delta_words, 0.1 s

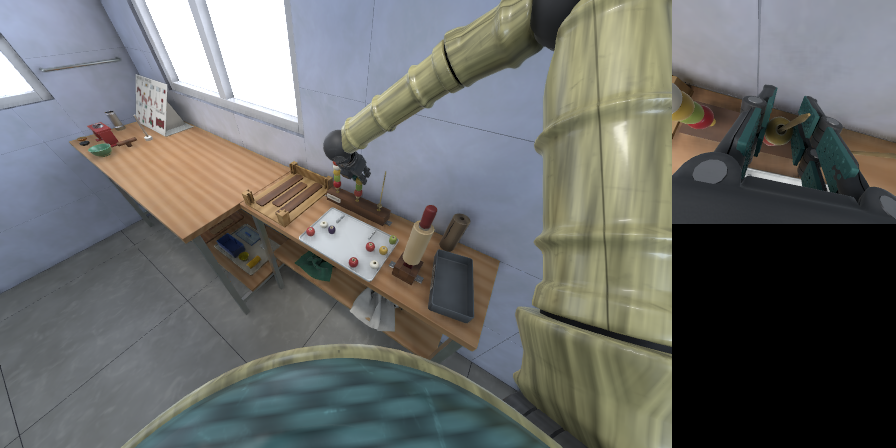R 95 479 721, 38 76 52, 81 -1 -58, 28. Head -6 46. Camera 642, 0 72 70, 100 0 0

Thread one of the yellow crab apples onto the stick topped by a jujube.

R down 4 tipaway 0 close 6
